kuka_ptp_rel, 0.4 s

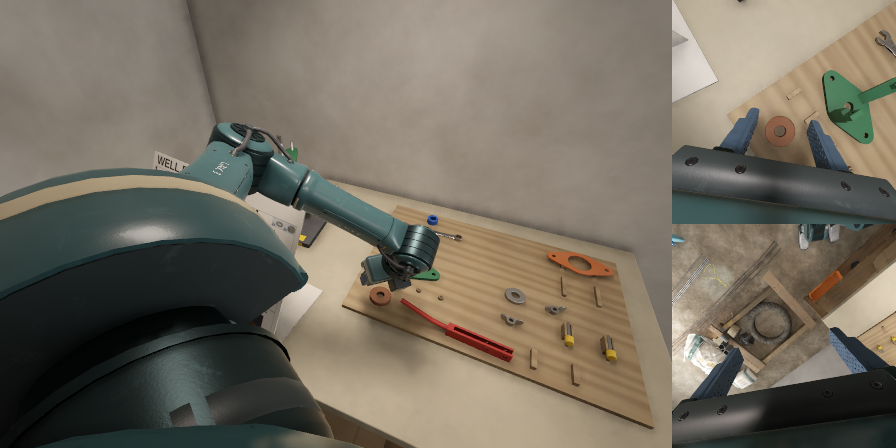R joints -4 119 20 109 122 -93 26, 357 -383 428, 0 0 -100, 0 100 0, 110. L joints 68 60 -100 104 -135 83 128, 429 395 74, 16 48 -87, 95 -32 0, 62. Torso joints 479. Base. Head 54 40. Camera 79 69 616, 45 62 -64, 81 -58 0

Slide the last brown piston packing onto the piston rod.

R: PTP_REL {A1 -0.06, A2 0.01, A3 0.01, A4 -0.07, A5 0.00, A6 0.00, A7 -0.05}
L: PTP_REL {A1 -0.61, A2 -1.17, A3 -0.12, A4 -0.23, A5 -0.69, A6 0.16, A7 0.66}
